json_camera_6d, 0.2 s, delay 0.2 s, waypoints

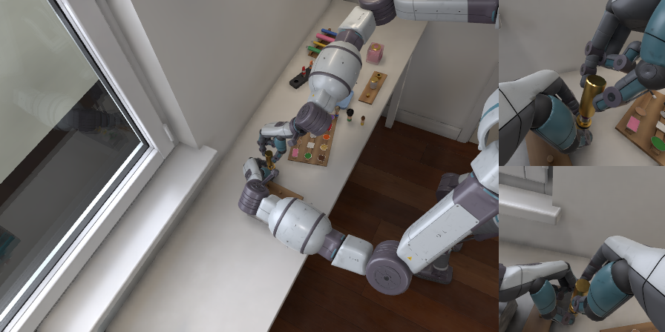R 72 -39 1389, -10 70 71, -75 -52 40, 10, tips 22 37 152, 23 79 154, 9 56 79. L 79 10 1461, 60 -3 80, 66 59 -47, 10, tips 22 -37 153, 24 -79 155, 9 -55 79. Base. Camera 1275, -14 -51 -85
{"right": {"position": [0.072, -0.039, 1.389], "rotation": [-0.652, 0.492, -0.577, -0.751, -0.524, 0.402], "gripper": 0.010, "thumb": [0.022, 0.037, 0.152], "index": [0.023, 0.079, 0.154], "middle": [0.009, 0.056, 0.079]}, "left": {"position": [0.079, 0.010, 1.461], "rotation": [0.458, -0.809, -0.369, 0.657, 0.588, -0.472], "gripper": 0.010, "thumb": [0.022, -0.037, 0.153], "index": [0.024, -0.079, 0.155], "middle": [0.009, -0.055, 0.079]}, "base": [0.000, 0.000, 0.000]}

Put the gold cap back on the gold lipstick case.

{"right": {"position": [0.075, -0.026, 1.410], "rotation": [-0.655, 0.489, -0.576, -0.749, -0.523, 0.408], "gripper": 0.000, "thumb": [0.024, 0.051, 0.148], "index": [0.025, 0.065, 0.150], "middle": [0.009, 0.055, 0.079]}, "left": {"position": [0.079, 0.010, 1.462], "rotation": [0.462, -0.806, -0.370, 0.652, 0.592, -0.474], "gripper": 0.000, "thumb": [0.024, -0.053, 0.149], "index": [0.026, -0.061, 0.150], "middle": [0.009, -0.055, 0.079]}, "base": [0.001, 0.000, 0.000]}
